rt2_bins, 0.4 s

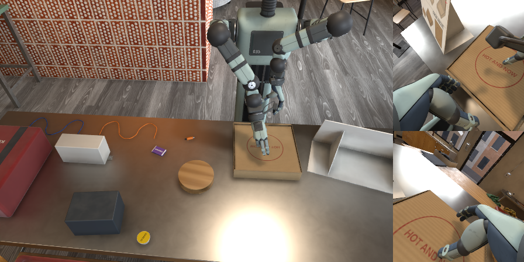R 553 -4 102, 6 26 -96, 100 2 7, 71, tips 12 -3 104, 20 81 105, 5 81 105, -8 33 56. L 358 19 148, 19 -58 -79, -13 -82 56, 70, tips 13 2 104, 18 -81 105, 3 -81 105, -10 -81 102. Base. Camera 1387 -186 1016, -70 -9 -71, -9 100 -4

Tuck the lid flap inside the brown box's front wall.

0 102 72 164 140 137 98 33 128 128 128 128 128 128 128 128 128 128 128 128 142 153 145 128 128 128 34 128 128 128 128 128 128 128 128 128 128 128 128 128 128 128
